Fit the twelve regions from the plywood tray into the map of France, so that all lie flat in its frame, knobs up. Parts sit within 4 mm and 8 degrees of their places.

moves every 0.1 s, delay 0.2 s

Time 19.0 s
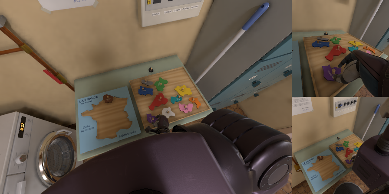C563 R517648291459586529559501580013t513521605i513557605m505536562r492534555l482533550e573603216

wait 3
R498500501
hold
R498500501
hold
hold
R497505505500501499500
R496510509
R495513509
R495513508t500502499i500499500e497506508
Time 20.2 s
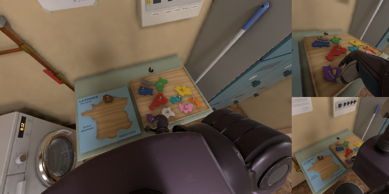C563 R516651293460587530560500580013t513521605i513557605m505536562r492534555l482533550e571605217

R496511505t500506498i500496499r500500499e498505507
R498507502t500502500i500497500r501500500
Rt500503500i500497500r500500499
R499501500t501507499i501494499m500500498r500500498l500500498
Rt500501500i500499500m499500500r499500500l501500500
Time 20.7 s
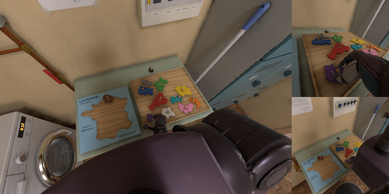C563 R515655295460587530560500580008t513525604i513554605m505536562r492534555l482533550e569607220

Rt500504499i500495499m500500499r500500499l500500499
Rt499498501i499502501m500500501r500500502l500500501
Rt500503499i500497499r500501500
Rt501507498i501494498m500500497r500500498l500500498
R498495501t501508498i501493498m500500497l501500498
R498489501r500500498
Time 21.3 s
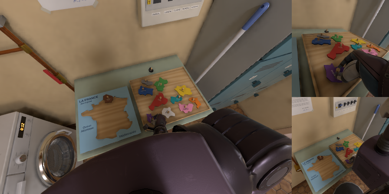C563 R515655295460587530560500580002t513529603i513550604m505536561r492534554l482533549e569607220

R499484500m500500497r500500498l501501498
R499481500501500500500i501493498r500500498
R499484500t500506498r500500498l500500498
R499490500m500500497r500500498l500500498
hold
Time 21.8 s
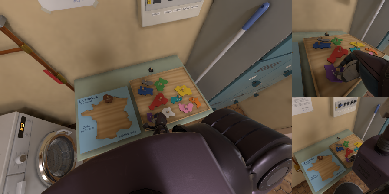C563 R515647295460586530560500580001t513530604i513550605m505537557r492534551l483533546e570606219

Rr500501498l500500498
Rm500501498l500501498
hold
R498500501
R496497501500497500500r500501499l500501500
R493495500500493500500
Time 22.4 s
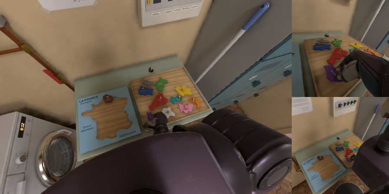C563 R515646295460586530560500580002t513530604i513550605m506538553r492535548l482534543e570606218

R488496500500488500500e514501515
R483497501500482501500
R477498501500476501500
R472499500500471501500
R469499499500468501500
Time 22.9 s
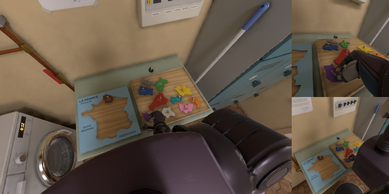C563 R508644295453586519537500593002t513530604i513550605m506538553r492536547l482535543e577607227

R468499499500466501500e519500556
R467500498500465501500e514499561
R468501498500466501500e506498561
R468502497499466501500
R469503496499468500500
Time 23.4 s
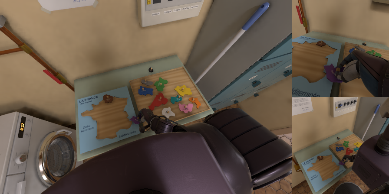C563 R491645293449585489477499597002t513530604i513550605m506538553r492536547l482535543e583608255

R473505496500472500500
R478507497500476500500
R483510498499482500500
R487511498499487500500
R492510499500492500500
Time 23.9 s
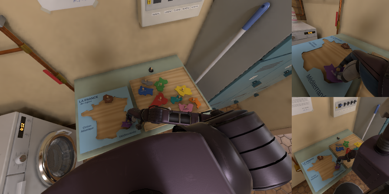C563 R479647290460586468437499578002t513530604i513550605m506538553r492536547l482535543e579607275

R496507499500496500500
R498504499
R499502500
R499501500
hold
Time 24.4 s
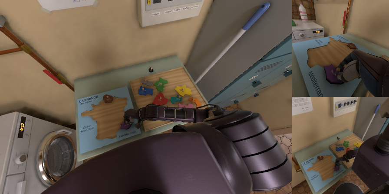C563 R477651290463585463429500571002t513530604i513550605m506538553r492536547l482535543e576606281

hold
hold
hold
R499500499
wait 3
R499500499499501499500t502507498r499501499
R498501499499502498500
R498502499499502498500
R499504500
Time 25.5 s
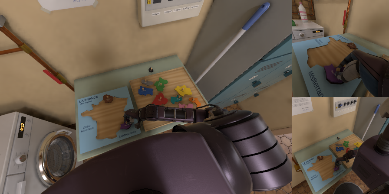C563 R477652289463585463430501571002t513530604i513550605m506538553r492536547l482535543e576606281

R499505500
R499505499
R500504499
R500503499500499500500
hold
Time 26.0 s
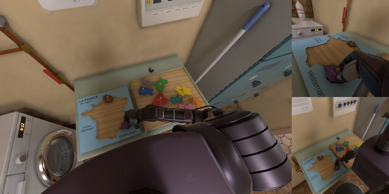C563 R477654289464586463431503572001t514530604i513550605m506538553r491536547l482535543e575607280

hold
hold
R500501500500498500500
R500501500500497500500
R500500500501497499500
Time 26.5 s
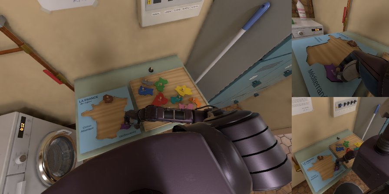C563 R477654289465585462430502571001t514530604i513550605m506538553r491536547l482535543e575607281

Rt500505499i501495499
R500500500500499500500t500502500i500498500
Rt500499500i500501500
Rt500498500i500502500
hold
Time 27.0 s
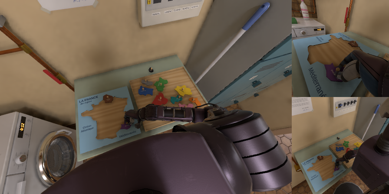C563 R477654289466586461427502569003t514529604i513551605m506538553r491536547l482535543e575606282

hold
R499499499t500496500i500503500r500500501
R499494499t499495500m500500502l500500502
R500487500500501500500i499503500m500499506r500498505l500498504
R504479504500503500500t499497500i499502500m500499507r500499503l500499503
R511474509500506500500m500498504r500498505l501499504
R526481519500512501500i500501500m500499503r500499504l501499503
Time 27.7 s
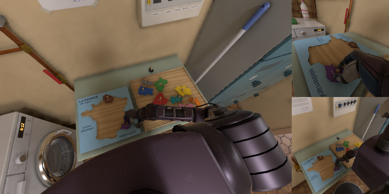C563 R478651289466586462428502570011t513523604i513555605m506537557r491535550l481534546e577605283

R540491528500518502500m500500502r500499504
R548497533500521502500e538474486
R550500534500522502500m500501501l500500501
R550501534500523502500m500501501
R551501533500523501500
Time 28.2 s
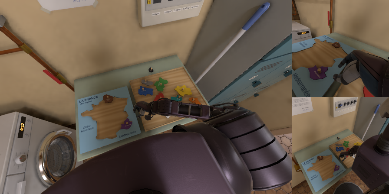C563 R493644301456585471447501585012t513522604i513557605m506536561r491534555l482533549e590597279

R551501531501523500500
R552501530501523500500
R554501530500524500500
R554501529500524500500
R553501527501523499500e509490482
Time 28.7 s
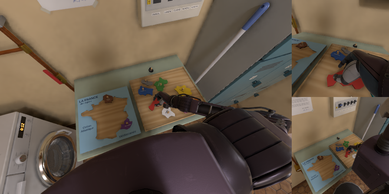C563 R524644321445584495491500600012t513522604i513557605m506537562r491534555l482533550e605583266

R554501526501523499500
R555501525500523499500
R554502523500523500500
R547503520500520500500
R538505516500517499500
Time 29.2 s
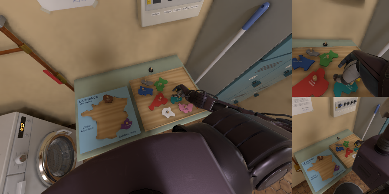C563 R553644335448584517532500595012t513522604i513557605m506537562r491534555l482533550e608579258

R527507511500513499500e497506497
R518508508500509499500
R511508505500505499500
R505507502
R501505500500501500500
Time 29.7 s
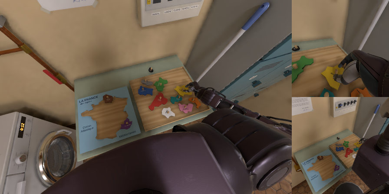C563 R569646342453584529553500585012t513522604i513557605m506537562r491534555l482533550e607581256

hold
hold
hold
hold
R497504505
R495509510
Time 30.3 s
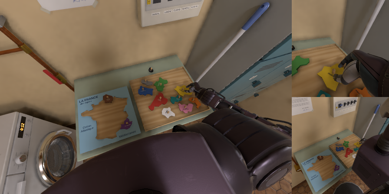C563 R571648342454584530554500584012t513522604i513557605m506537562r491534555l482533550e606583256

R494512511
R494514508i500499500
R496511504t500504499i500496499r500500499
R497507501t500502500i500498500r501500500
Rt500503500i500497500
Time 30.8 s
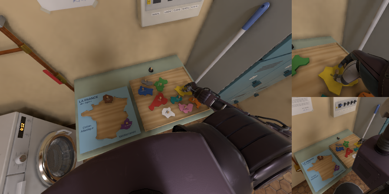C563 R569654346454584530554500584012t513522604i513557605m506537562r491534555l482533550e602589259

Rt501506499i501494499m500500498r500500498l501500498
Rt500500501i500499500m500500501r499500500l501500500
Rt500504499i500496499m500500499r500500499l500500499
Rt500501501i500498501m500500502r500500501l500500501
Rt500503501i500498501
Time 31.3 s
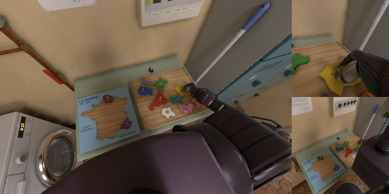C563 R569655347454584530554500584005t513526604i513552605m506537561r492534554l482533549e602590259

Rt500498500i500502500
R499500500t500503499i500497499m500500499
Rt500507497i501493497m500500497r500500498l500500498
Rt501510498i502491498l501500498
R499499500i501492498m500500497r500500497
R499494500t501508498m500500497l501500498
R499489500r500500498
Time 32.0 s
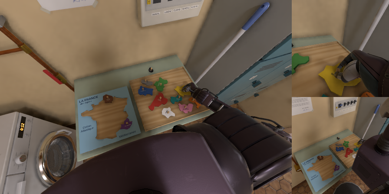C563 R569655347454584530554500584001t513529604i514549605m506537560r492533553l482533548e602589259

R499484500m500500497r500500498l500500498
R499480500
R499484499m500500497r500500498l500500498
R499489500
hold
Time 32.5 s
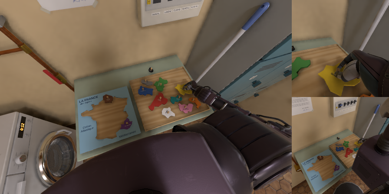C563 R569649347454584530554500584001t513529604i513549605m506537556r492533551l482533546e604585259

Rm500501498r500501498l500501499
hold
hold
R495496498500499499500
R488493494500498499500e503495501
R477494488500495500500r499501499l500501499
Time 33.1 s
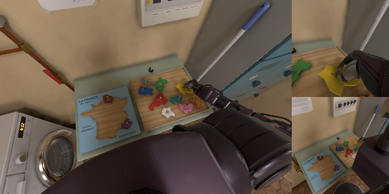C563 R569646347454584530554500584002t513529604i513549605m506538553r492534548l482534544e606584259

R467497483500492500500
R456498477500490499500
R448499473500488499500
R444500470500487499500e490515498
R443500470500486500500
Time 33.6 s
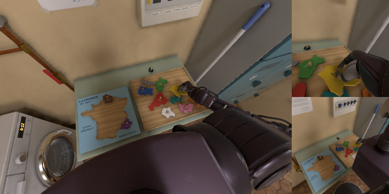C563 R552644338452585524543499590002t513529604i513549605m506538553r491535547l482535543e603587257

R443500470500486500500
R443500469499486500500
R442500469499486500500e479523501
R443500469500486500500e476523501
R444500469500486500500e473523500
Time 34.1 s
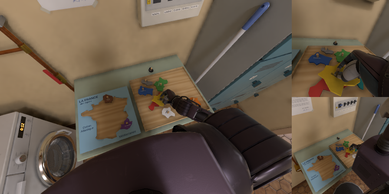C563 R525644323449585512522499598002t513529604i513549605m506538553r491535547l482535543e597596256

R444500468500487500500e470523500
R444500468500487500500
R444500468499486500500
R445500467499486500500
R444500467500486501500
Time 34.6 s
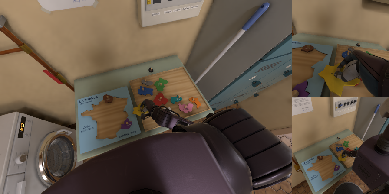C563 R494644306448585500497498600002t513529604i513549605m506538553r491535547l482535543e581610256

R445500467500487501500e460515501
R446500468499487500500
R453504472499488500500
R461508476500490500500
R472511482500493500500
